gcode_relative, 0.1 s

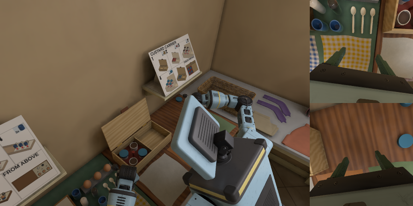R 566 -372 114, 39 1 -92, 2 -100 0, 79. L 446 316 149, 21 -4 -98, -18 -98 0, 91. Base. Camera 15 581 1141, 51 -57 -65, -75 -67 0

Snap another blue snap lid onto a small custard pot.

T1 G91 G1 X2.2 Y-20.0 Z-4.2 A-0.1 B0.2 C-1.6 S79.4
